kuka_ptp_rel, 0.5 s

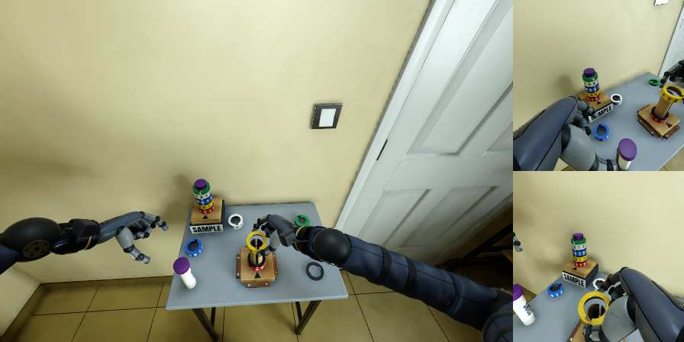R joints 31 46 -59 128 25 -48 77, 438 -27 170, 0 61 -79, 98 16 12, 35, tips 15 12 124, 15 79 125, 6 45 62, -10 43 56, -22 42 51. L joints 26 87 -42 127 84 -33 35, 421 242 216, -10 -49 -87, -98 20 0, 51, tips 15 -2 124, 15 -92 125, 6 -44 74, -10 -40 66, -22 -39 59. Torso joints 744. Base. Camera 135 -5 685, 76 -4 -64, -6 -100 0

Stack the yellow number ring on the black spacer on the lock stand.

R: PTP_REL {A1 -0.96, A2 -0.78, A3 -0.88, A4 -2.88, A5 -0.76, A6 2.40, A7 -1.59}
R: GRIP(20.0)
L: GRIP(50.9)
